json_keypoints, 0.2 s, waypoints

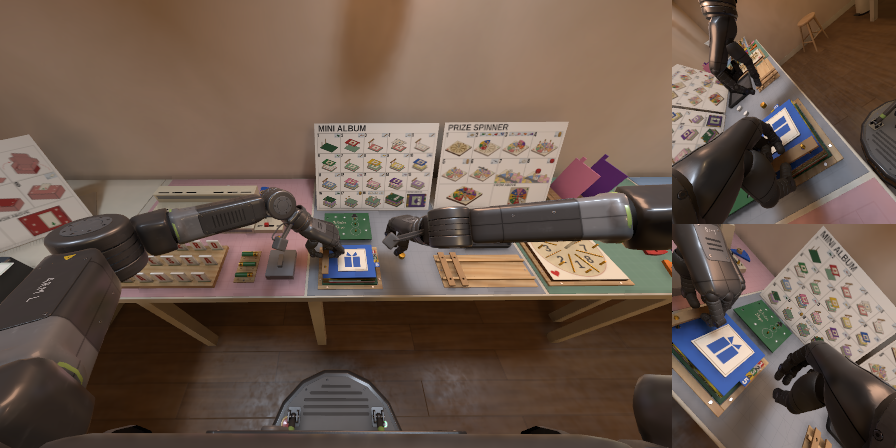R 442 -160 103, 0 0 -100, 96 27 0, 10, tips 15 34 125, 24 59 125, 6 60 126, -10 40 66, -21 39 60. L 443 28 54, -4 -2 -100, 1 100 -2, 6, tips 17 -32 106, 18 -61 108, 6 -45 64, -10 -42 58, -22 -41 52. Base. Head 0 47. Camera 85 -1 604, 66 0 -75, 0 -100 0
{"right": {"points": [442.0, -160.2, 223.0, 427.1, -164.3, 103.0, 455.9, -156.1, 102.9], "thumb": [14.8, 34.2, 124.8], "index": [23.6, 58.7, 125.5], "middle": [6.4, 59.5, 125.7], "ring": [-9.7, 40.2, 65.8], "little": [-21.2, 39.1, 59.7]}, "left": {"points": [446.9, 30.4, 173.8, 442.7, 41.3, 53.7, 442.4, 15.3, 54.1], "thumb": [17.1, -31.7, 106.3], "index": [18.2, -60.7, 107.6], "middle": [6.3, -44.8, 64.0], "ring": [-10.3, -42.2, 57.6], "little": [-21.6, -41.2, 52.1]}, "base": [0.0, 0.0, 0.000], "head": [0.002, 0.820]}

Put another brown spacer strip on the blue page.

{"right": {"points": [442.6, -160.6, 223.0, 426.8, -164.7, 103.1, 457.0, -156.3, 102.9], "thumb": [14.8, 34.1, 124.8], "index": [23.5, 59.5, 125.4], "middle": [6.5, 60.0, 125.9], "ring": [-9.8, 39.9, 65.2], "little": [-21.0, 39.0, 59.9]}, "left": {"points": [443.2, 33.5, 162.7, 441.9, 39.0, 42.4, 441.8, 17.8, 43.3], "thumb": [16.6, -33.1, 105.1], "index": [19.0, -56.1, 105.5], "middle": [6.3, -44.8, 63.9], "ring": [-10.4, -42.4, 57.5], "little": [-20.9, -41.2, 52.0]}, "base": [-0.1, 0.7, 0.000], "head": [-0.005, 0.813]}
